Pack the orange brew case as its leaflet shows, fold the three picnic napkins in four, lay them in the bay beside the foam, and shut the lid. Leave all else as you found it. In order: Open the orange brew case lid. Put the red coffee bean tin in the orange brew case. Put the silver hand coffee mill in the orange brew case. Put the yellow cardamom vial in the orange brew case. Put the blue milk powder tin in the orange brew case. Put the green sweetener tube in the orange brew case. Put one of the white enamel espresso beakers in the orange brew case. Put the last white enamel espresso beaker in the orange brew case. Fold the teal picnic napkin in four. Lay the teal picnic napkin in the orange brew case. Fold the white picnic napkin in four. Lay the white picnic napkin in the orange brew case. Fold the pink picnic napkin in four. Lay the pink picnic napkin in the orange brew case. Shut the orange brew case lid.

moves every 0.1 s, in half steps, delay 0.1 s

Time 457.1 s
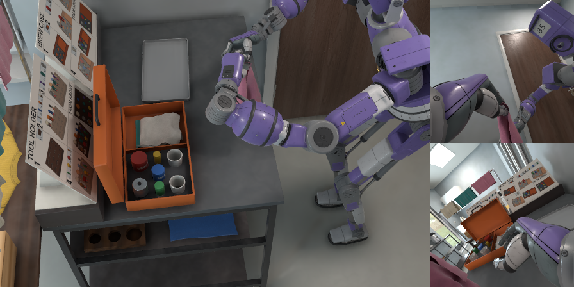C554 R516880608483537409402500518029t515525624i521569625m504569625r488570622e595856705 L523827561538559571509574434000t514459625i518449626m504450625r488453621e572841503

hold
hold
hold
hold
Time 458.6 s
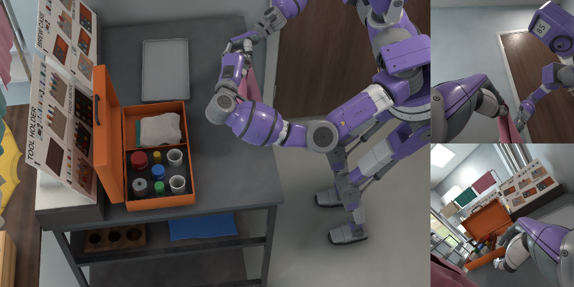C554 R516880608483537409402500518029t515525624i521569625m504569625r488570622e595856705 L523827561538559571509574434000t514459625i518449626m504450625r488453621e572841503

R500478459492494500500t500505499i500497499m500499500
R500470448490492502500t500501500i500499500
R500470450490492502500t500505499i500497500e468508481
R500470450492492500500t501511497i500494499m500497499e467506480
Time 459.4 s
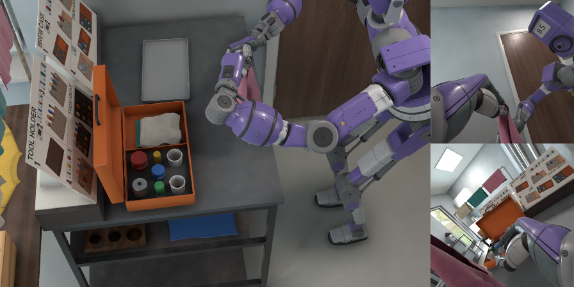C554 R516869590492526404400500509026t515527624i521568625m504568626r488569622e584861696 L523827561539559571509574434000t514459625i518449626m504450625r488453621e572841503

R500472450489492500500
R498470449489492500500
R500472453492492500500
R500482470
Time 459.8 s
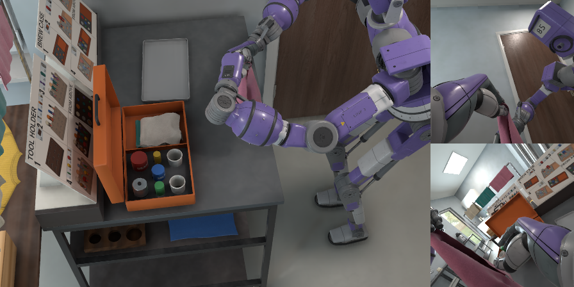C554 R517863579498519402400500503028t515525624i521568625m504568626r488569622e578864689 L523827561539559571509574433000t514459625i518449626m504450625r488453621e572841503

hold
R500500500
hold
hold
R497496480
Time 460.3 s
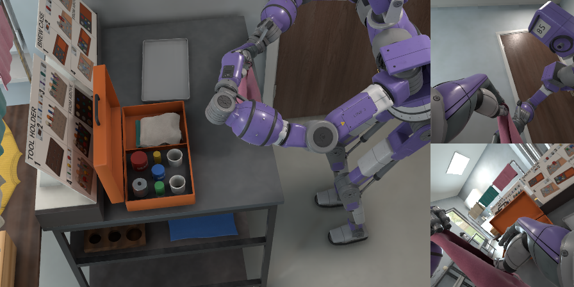C554 R517861577499518402400500501028t515525624i521568625m504568626r488569622e577864688 L523827561538559571509574434000t514459625i518449626m504450625r488453621e572841503

R495492465
R492492459
R489498465
R488506472
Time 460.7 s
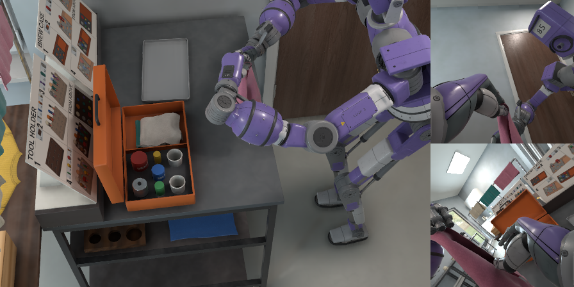C554 R515860570499518402400500501028t515525624i521568625m504568626r488569622e573867682 L523827561539559571509574434000t514459625i518449626m504450625r488453621e572841503

R489514476
R492524485
R498534493e507514493
R500538500
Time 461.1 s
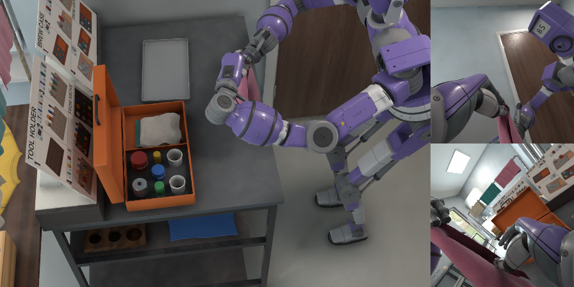C554 R513864566499518402400500501028t515525624i521568625m504568626r488569622e573870678 L523827561539559571509574434000t514459625i518449626m504450625r488453621e572841503

R501538501
R500538500
R500536500
R500524500
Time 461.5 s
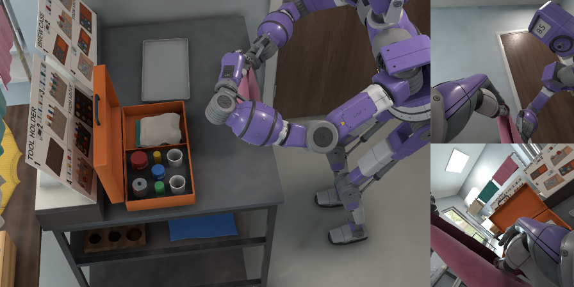C554 R513871566499518402400500501028t515525624i521568625m504568626r488569622e576873677 L523827561538559571509574434000t514459625i518449626m504450625r488453621e572841503

hold
hold
hold
hold
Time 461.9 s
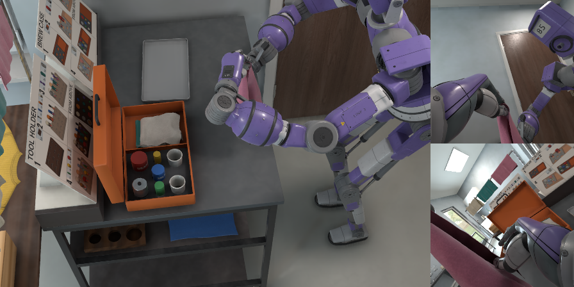C554 R514874566499518402400500501028t515525624i521568625m504568626r488569622e576874677 L523827561538559571509574434000t514459625i518449626m504450625r488453621e572841503

hold
hold
hold
hold
hold
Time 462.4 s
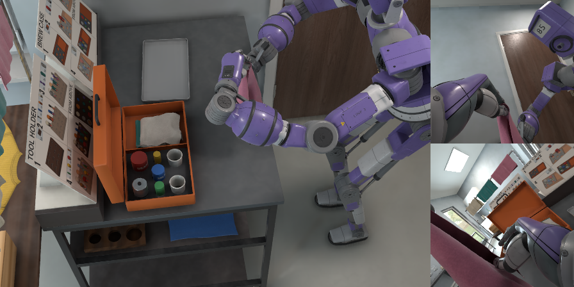C554 R514873566499518402400500501028t515525624i521568625m504568626r488569622e576874677 L523827561538559571509574434000t514459625i518449626m504450625r488453621e572841503

hold
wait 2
R500514500
R499528501
R499536501
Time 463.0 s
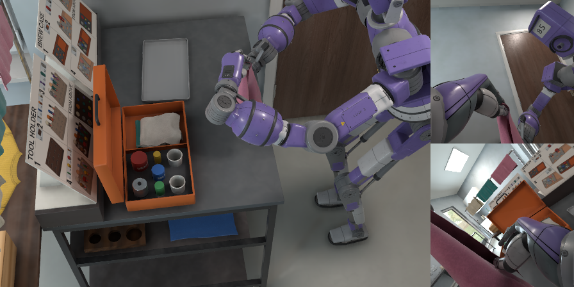C554 R513876566499518402400500501028t515525624i521568625m504568626r488569622e577875676 L523827561538559571509574434000t514459625i518449626m504450625r488453621e572841503

R497536500
R499536499
R500532500
R500522500
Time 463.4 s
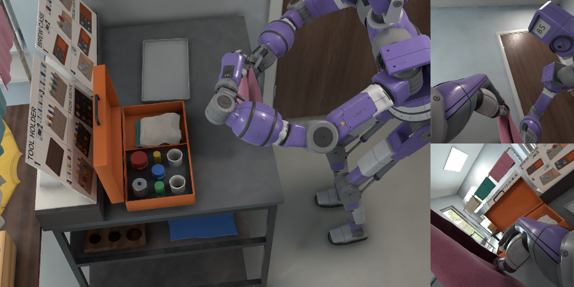C554 R513883566499518402400500501028t515525624i521568625m504568626r488569622e580878675 L523827561538559571509574434000t514459625i518449626m504450625r488453621e572841503

R500508500
hold
hold
hold
hold
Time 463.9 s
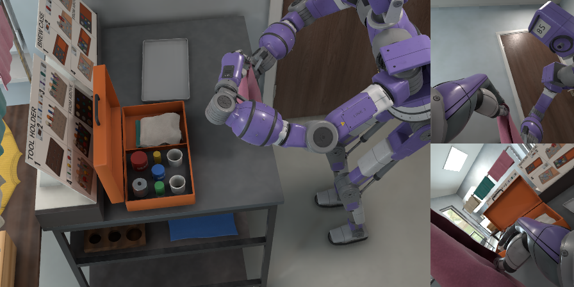C554 R513884566499518402400500501028t515525624i521568625m504568626r488569622e580879674 L523827561538559571509574434000t514459625i518449626m504450625r488453621e572841503

hold
hold
R503500500t500503500i500496500m500496500r500496500
Rt500504500i500495500m500494500r500495500
R506500500i500495500r500495500
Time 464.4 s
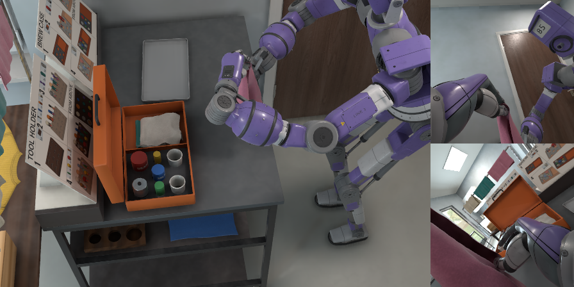C554 R513885566499518402400500501022t515527624i521565625m504565626r488566622e580879675 L523827561538559571509574434000t514459625i518449626m504450625r488453621e572841503

R506500500t500503501i500495500m500494500r500495500
R508500500t500503501i500495500m500494500r500495500
R508498500t500504500i500495500m500494500r500495500
R507500501t500506500i500495500m500494500r500495500
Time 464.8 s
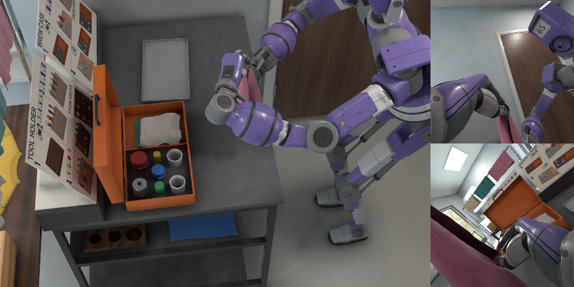C554 R515884566499518402400500501012t515531625i521559626m504558626r488560622e581879675 L523827561538559571509574434000t514459625i518449626m504450625r488453621e572841503

R504500501t500506500i500495500m500494500r500495500
R503500500t500505500i500494500m500494500r500495500
R504500498t500506500i500494500m500494500r500495500
Rt499506499i500494499m500494499r500495500
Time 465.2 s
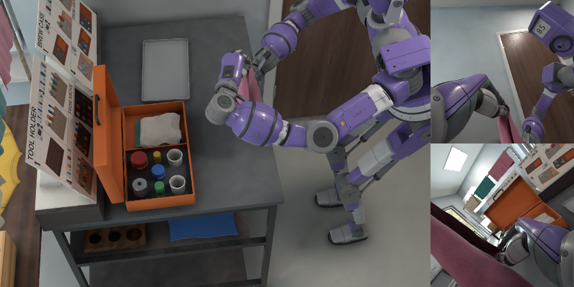C554 R516884566499518402400500501000t516538625i521553626m504551626r488554622e582880675 L523827561538559571509574434000t514459625i518449626m504450625r488453621e572841503

Rt499506500i500494499r500495500
Rt500507499i500495498r500495500
Rr500496500
Rt501510496i499494498m500496498
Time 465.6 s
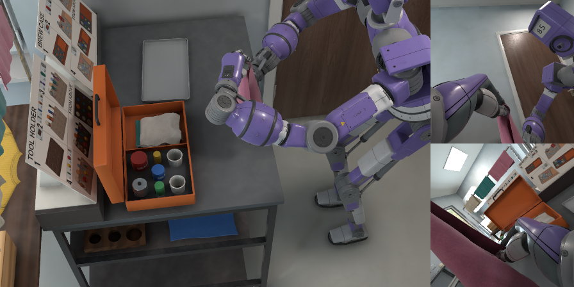C554 R516884566499518402400500501000t515540626i522551626m504549626r488549622e582880675 L523827561538559571509574434000t514459625i518449626m504450625r488453621e572841503

Rt502517493i498490496m501494497
Rt502523490i498486494m501492496
hold
hold
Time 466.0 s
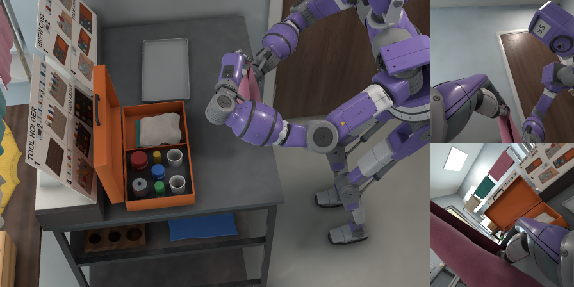C554 R516884566499518402400500501000t514540625i520550625m504548626r488547622e582880675 L523827561538559571509574434000t514459625i518449626m504450625r488453621e572841503

hold
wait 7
R499494499513498501500 L504500501499498501500
R496490496527496503500e451446517 L508502500496498504500
R493486496534496505500 L511504500495498506500
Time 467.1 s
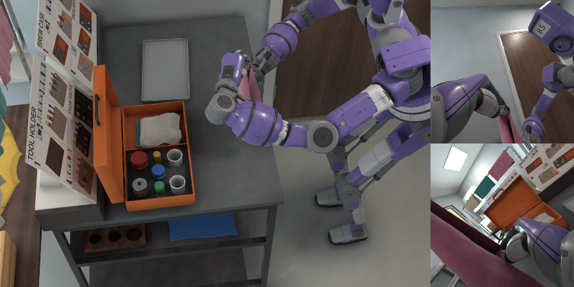C554 R516884566499523403400499501000t515541625i521551625m504548626r488547622e578875677 L524827562538560571509574433000t514459625i518449626m504450625r488453621e573841502

R493488496535496503500 L513504501495496506500
R493486496537496502500i499487495 L514504502493496507500
R491488495535496503500 L517502499490496507500
R491488495535496503500 L518500501492496506500
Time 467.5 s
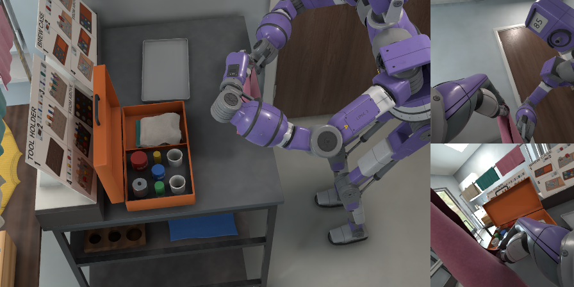C554 R514882565501547412400497498000t515541625i520551626m504548626r488547622e567863677 L526828562533565568507571430000t514459625i518449626m504450625r488453621e576841498

R490490493535494503500 L518500501492496506500
R488488492534494502500e454438479 L520502502492496509500
R486488492535494503500 L521502501490496510500
R486486492530488509500 L524502501490496510500
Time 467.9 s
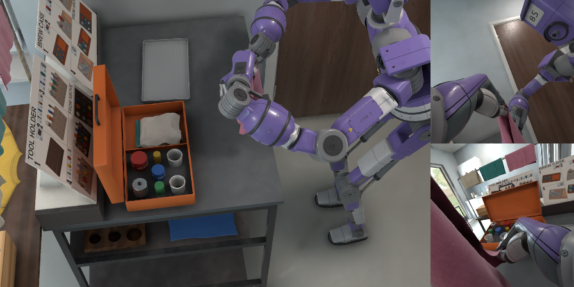C554 R512881564503567426400496493000t515541625i520550626m504548625r488547622e558851673 L530829562527571565505566425000t514459625i518449626m504450625r488453621e579842494

R486484492524480512500 L526502502489496509500
R484484493522474515500 L526504502489494509500
R483484492520474516500 L526506502489494509500
R483484492520474516500 L527508501489494509500
